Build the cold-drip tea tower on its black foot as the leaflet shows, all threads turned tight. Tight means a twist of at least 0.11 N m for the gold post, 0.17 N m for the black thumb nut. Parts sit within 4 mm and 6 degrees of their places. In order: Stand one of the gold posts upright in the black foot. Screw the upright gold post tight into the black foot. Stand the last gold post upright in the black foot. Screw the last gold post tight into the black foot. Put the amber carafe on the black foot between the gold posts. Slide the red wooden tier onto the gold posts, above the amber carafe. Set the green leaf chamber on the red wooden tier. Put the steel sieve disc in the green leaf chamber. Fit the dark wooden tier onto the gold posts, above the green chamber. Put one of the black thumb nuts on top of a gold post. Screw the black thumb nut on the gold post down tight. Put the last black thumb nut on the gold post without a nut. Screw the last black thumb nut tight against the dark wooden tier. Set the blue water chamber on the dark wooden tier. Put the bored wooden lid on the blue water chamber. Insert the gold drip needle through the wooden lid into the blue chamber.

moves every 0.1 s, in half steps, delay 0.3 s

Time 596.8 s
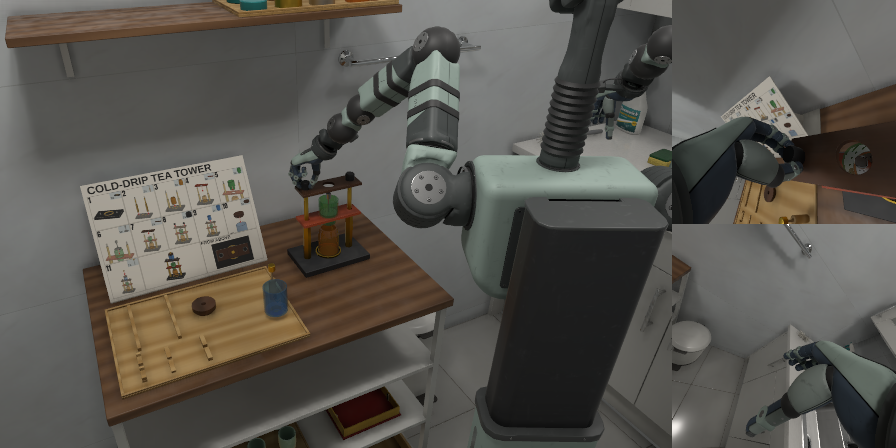C532 R652616545500600500501500600081t513490603i518589604m503590605r489590602e699570475 L481661558498600502588503453016t513473604i519443605m505447605r491464546e547567514

L497502499498608501500
L497502499498610501500
L497502499497610499500
L500502500497612499500
L500502500499612498500
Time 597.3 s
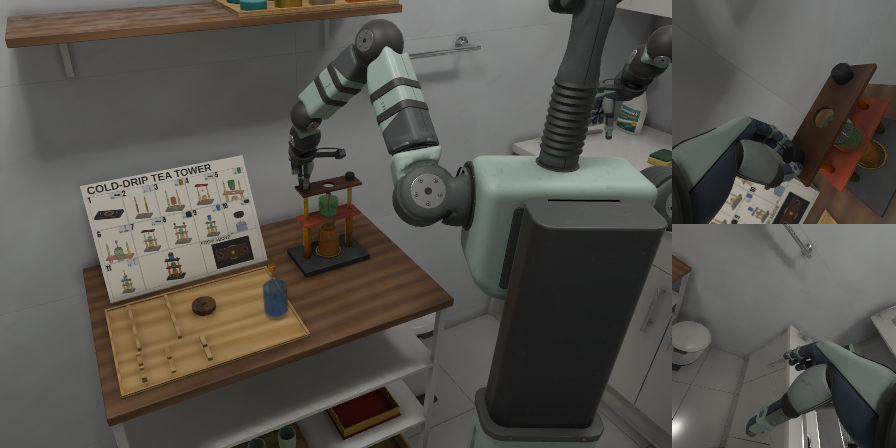C532 R652616544500600500501500600081t513490603i518589604m503590605r489590602e699570475 L480661559500600503502503400016t513474604i519444605m505447605r491464546e514564506

L503502501498608496500
L504502498496608497500
L504502498497598499500e424604495
L501502497498582501500t502482494i499510497e436596487
L499502498499570503500e453582490
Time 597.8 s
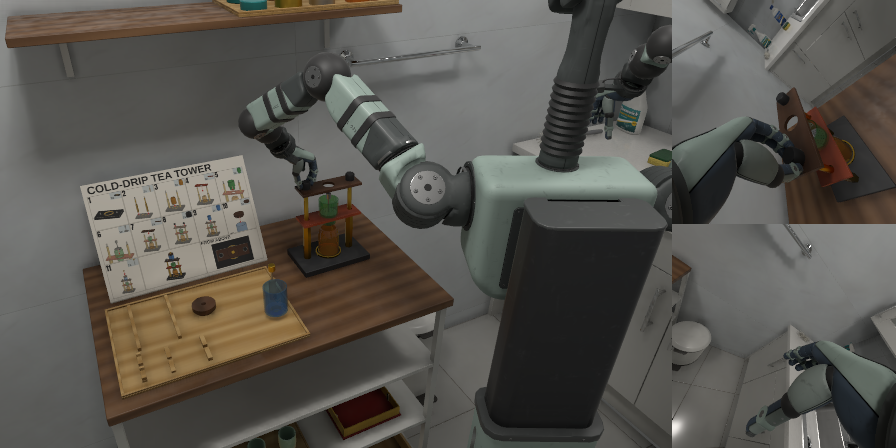C532 R651616545500600500501500600081t513490603i518589604m503590605r489590602e699570475 L480661560504600501418504443016t511475605i519445605m505448605r491464546e491582506

L497502499499568503500e476564501
L499502498498582501500e499554521
L501500497497598499500
L504502498495606498500e542536557
L504502498496608500500e560512562
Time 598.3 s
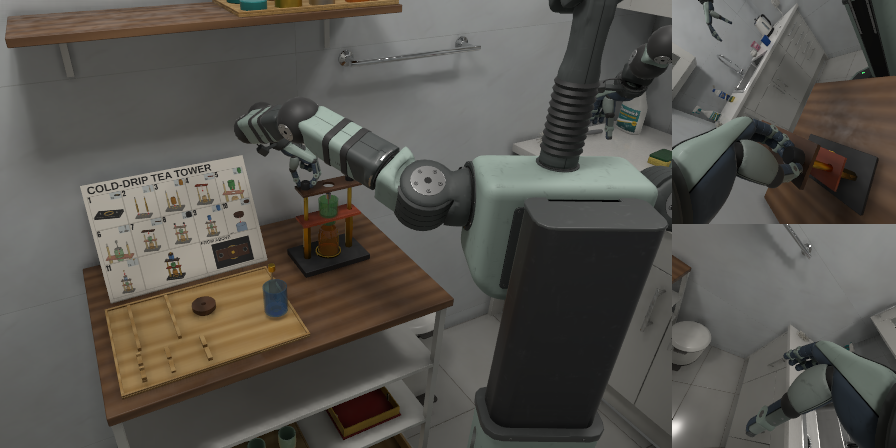C532 R652616544500600501501499600081t513490603i518589604m503590605r489590602e699569475 L480661560502600500401502511016t512474604i519444605m505447605r491464546e482601506

L505500497498608501500e563496556
L504500496498610501500e566480548
L504500496498610501500e567470540
L504500496498608501500
L502500495498602501500e558480527
